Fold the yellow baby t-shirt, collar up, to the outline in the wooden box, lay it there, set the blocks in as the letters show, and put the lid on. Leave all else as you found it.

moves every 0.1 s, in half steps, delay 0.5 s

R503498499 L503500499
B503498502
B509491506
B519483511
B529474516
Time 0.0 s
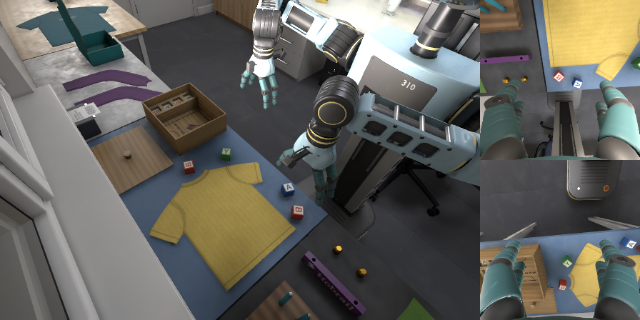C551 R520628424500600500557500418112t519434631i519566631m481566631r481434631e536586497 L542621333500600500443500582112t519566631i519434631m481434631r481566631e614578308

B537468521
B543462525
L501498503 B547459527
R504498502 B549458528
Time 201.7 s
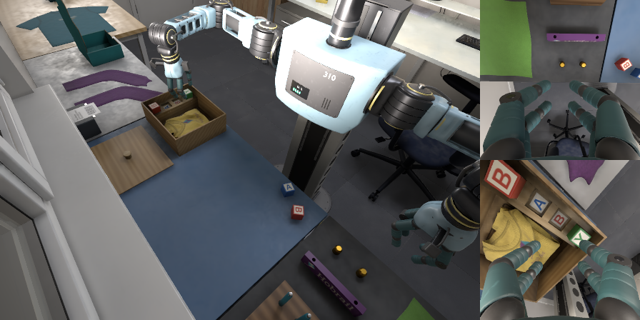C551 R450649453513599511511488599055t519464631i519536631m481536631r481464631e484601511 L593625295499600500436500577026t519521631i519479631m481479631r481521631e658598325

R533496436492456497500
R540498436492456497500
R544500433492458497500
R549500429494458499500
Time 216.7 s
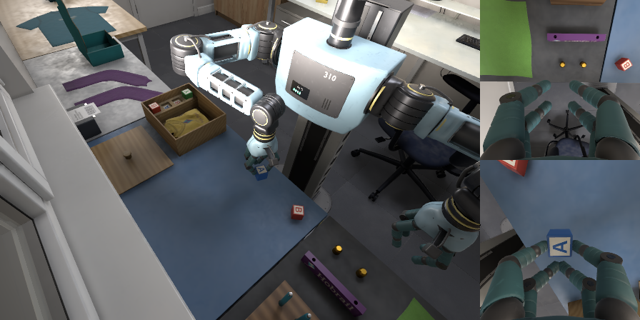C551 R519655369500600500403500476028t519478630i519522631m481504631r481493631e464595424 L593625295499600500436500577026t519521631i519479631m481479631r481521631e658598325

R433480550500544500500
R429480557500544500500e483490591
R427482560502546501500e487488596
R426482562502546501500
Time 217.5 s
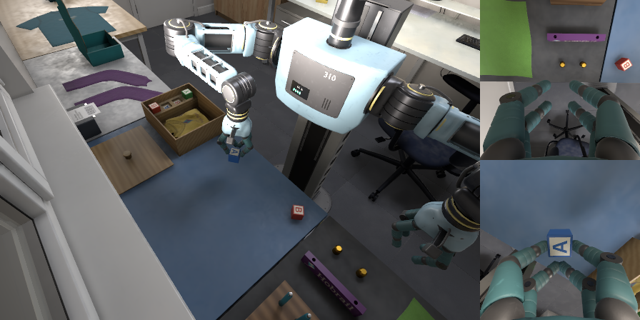C551 R499649383500600500404500528028t519478630i519522631m481504631r481493631e457593449 L593625295499600500436499577026t519521631i519479631m481479631r481521631e658598325

R429490569499546502500t500513496i500476490
R429492569502546501500
R430494567502546501500
R432496568502544501500
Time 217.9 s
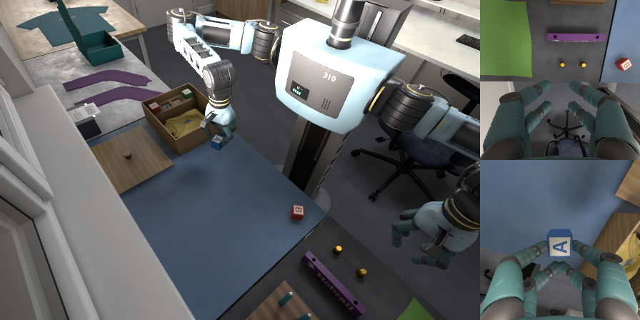C551 R488647392500600500413500550028t519478630i519522631m481504631r481493631e456593461 L593625295499600500436500577026t519521631i519479631m481479631r481521631e658598325

R433498569502544501500
R436500568502546501500
R436502568502546501500
R436502568501546503500
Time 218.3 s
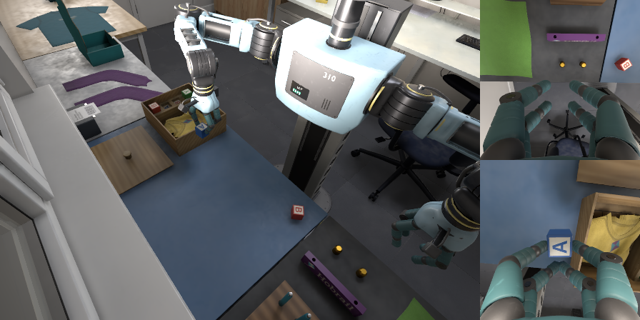C551 R474645405500600500432500574028t519478630i519522631m481504631r481493631e461596481 L593625295499600500436500577026t519521631i519479631m481479631r481521631e658598325

R438504565501544503500
R441504564501544503500
R445504562502544501500
R448504560500546500500
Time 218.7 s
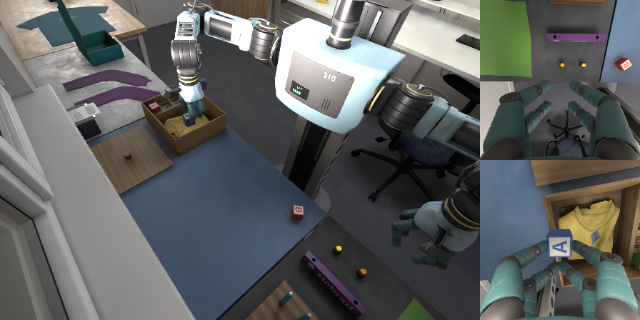C551 R463645416500600500454500589028t519478630i519522631m481504631r481493631e467598493 L593625295499600500436500577026t519521631i519479631m481479631r481521631e658598325

R454506554500546500500
R459508550501546503500
R461508547501546503500
R464510546501544503500
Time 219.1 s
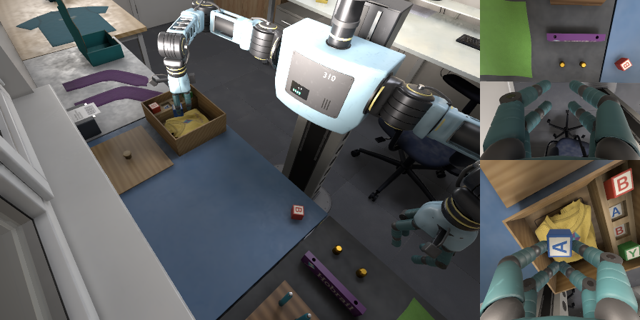C551 R453646426500600500476500597028t519478630i519522631m481504631r481493631e471599499 L593625295499600500436500577026t519521631i519479631m481479631r481521631e658598325

R465512544500546500500
R470514540500544500500
R473514535500546500500
R479514527502546501500
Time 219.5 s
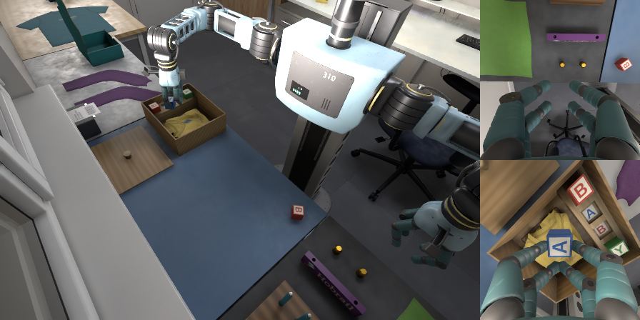C551 R444647436500600500506500600028t519478630i519522631m481504631r481493631e477600505 L593625295499600500436500577026t519521631i519479631m481479631r481521631e658598325

R486514519501546503500e505508503 Le500498500
R492512514501544503500
R495512508499544502500
R499512506500544500500
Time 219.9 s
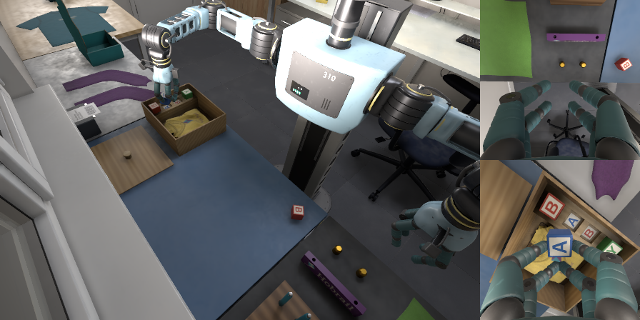C551 R439649442500600500529500596028t519478630i519522631m481504631r481493631e479600507 L593625295499600500436500577026t519521631i519479631m481479631r481521631e658598325

R500512504500542500500
R501510503500534500500
R499510502499524502500
R499508502
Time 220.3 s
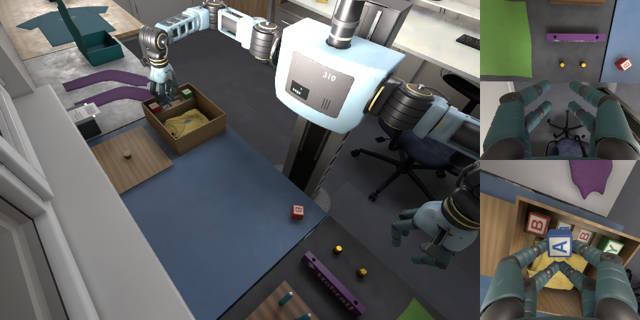C551 R435652446499600501556500583028t519478630i519522631m481504631r481493631e480601508 L593625295499600500436500577026t519521631i519479631m481479631r481521631e658598325

R501508503
R501508503
R502508501
R502508501
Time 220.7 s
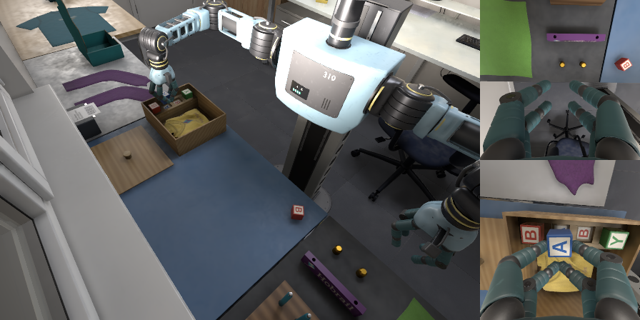C551 R435654447500600501574500567028t519478630i519522631m481504631r481493631e480601508 L593625295499600500436500577026t519521631i519479631m481479631r481521631e658598325

hold
hold
R502500501
hold
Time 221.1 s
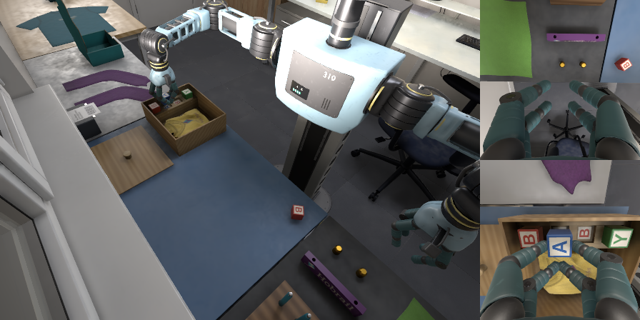C551 R435656447499600501576500565028t519478630i519522631m481504631r481493631e481601509 L593625295499600500436500577026t519521631i519479631m481479631r481521631e658598325

hold
hold
R502500501
R501502503
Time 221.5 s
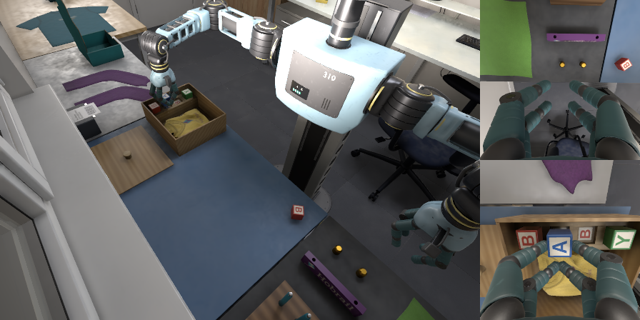C551 R435657447499600500576500565028t519478630i519522631m481504631r481493631e481601509 L593625295499600500436500577026t519521631i519479631m481479631r481521631e658598325

R501504503
R501506503
hold
R500506500
R500506500
R500506500
R501506503
R501506503
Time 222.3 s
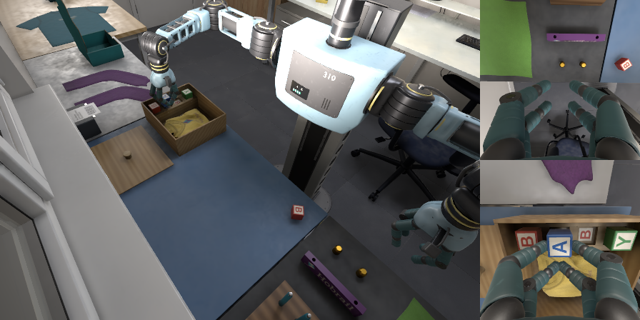C551 R435657447499600500576500565028t519478630i519522631m481504631r481493631e481601509 L593625295499600500436500577026t519521631i519479631m481479631r481521631e658598325

R502506501
R502506501
hold
R502504501
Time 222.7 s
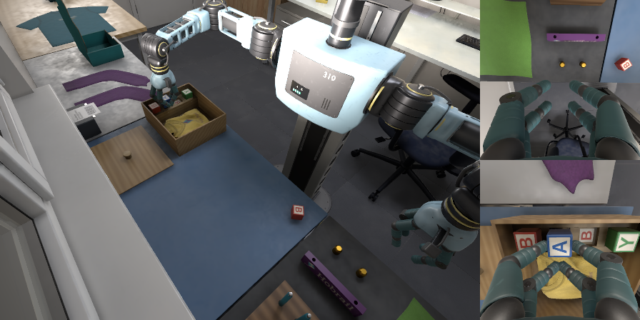C551 R435659447499600501576500565028t519478630i519522631m481504631r481493631e480601508 L593625295499600500436500577026t519521631i519479631m481479631r481521631e658598325

hold
hold
hold
hold
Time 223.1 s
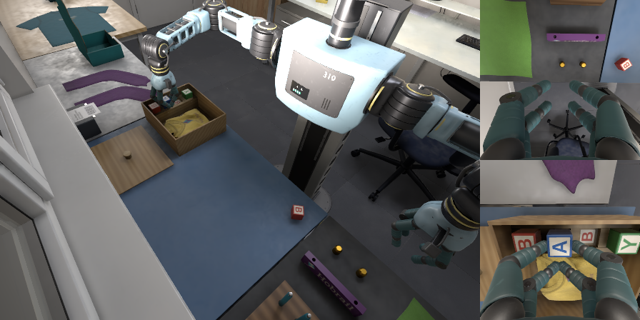C551 R435660447499600500576500565028t519478630i519522631m481504631r481493631e480601509 L593625295499600500436500577026t519521631i519479631m481479631r481521631e658598325

hold
R502500501t500507499i500487496m500489495r500511495
Rt500499500i500499500m500499500r500499500
Rt500498500i500502500m500502500r500498500
Rt500497500i500504500m500504500r500496500
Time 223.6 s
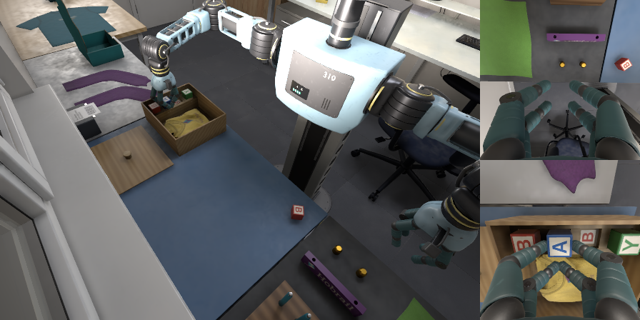C551 R435660447499600500576500565028t519478630i519522631m481504631r481493631e480601508 L593625295499600500436500577026t519521631i519479631m481479631r481521631e658598325

Rt500493500i500508500m500513500r500488500
Rt500491500i500508500m500519500r500484500
Rt500490500i500503500m500517500r500486500
Rt500491501i500497500
hold
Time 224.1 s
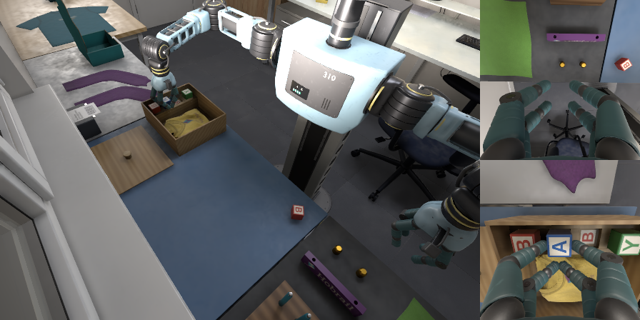C551 R435661447499600500576500565031t519476631i519523631m481505631r481491631e480601509 L593625295499600500436500577026t519521631i519479631m481479631r481521631e658598325

Rt500494501
R501500503t500496500
hold
Rt500498500
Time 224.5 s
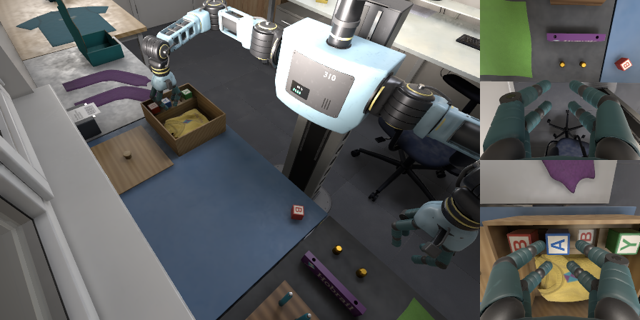C551 R435660447499600500576501565044t519470630i519530631m481521631r481478631e481601509 L593625295499600500436500577026t519521631i519479631m481479631r481521631e658598325

R502500501t500500501
R502498501t500501500
R502496501
R502492501t500502500
